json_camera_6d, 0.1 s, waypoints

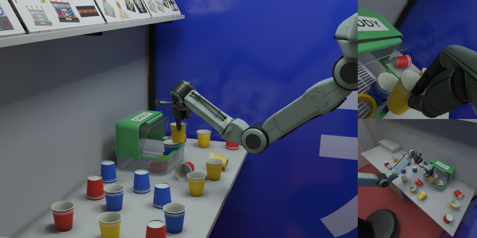R 2 29 1993, 0 86 51, 7 -51 86, 0, tips 19 47 148, 23 61 150, 8 53 77, -13 49 70. Base. Camera 742, 1 -97 -26
{"arm": {"position": [0.002, 0.029, 1.993], "rotation": [-0.997, -0.035, 0.064, 0.073, -0.506, 0.859], "gripper": 0.000, "thumb": [0.019, 0.047, 0.148], "index": [0.023, 0.061, 0.150], "middle": [0.008, 0.053, 0.077], "ring": [-0.013, 0.049, 0.070]}, "base": [0.000, 0.000, 0.000]}

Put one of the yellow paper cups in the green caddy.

{"arm": {"position": [-0.054, 0.062, 2.006], "rotation": [-1.000, -0.023, -0.006, 0.006, -0.500, 0.866], "gripper": 0.000, "thumb": [0.021, 0.056, 0.146], "index": [0.024, 0.053, 0.147], "middle": [0.008, 0.053, 0.076], "ring": [-0.013, 0.052, 0.067]}, "base": [0.000, 0.000, 0.000]}
